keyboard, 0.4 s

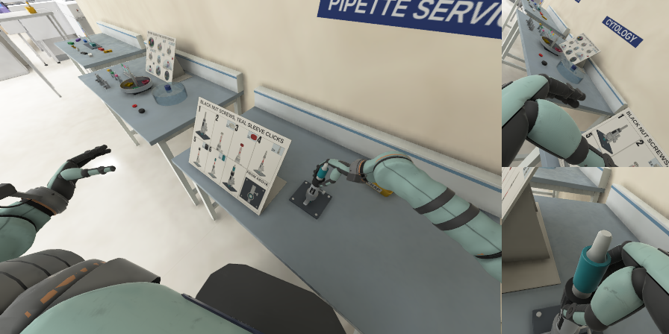R 212 466 325, -48 88 -7, -14 0 99, 27, tips 13 19 104, 18 59 105, 2 59 105. L -361 296 279, 76 9 64, 64 -9 -76, 81, tips 13 10 103, 18 -89 104, 3 -89 105. Base. Camera 624, -2 77 64, 100 3 0

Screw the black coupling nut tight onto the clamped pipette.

R> a1 e23 x15
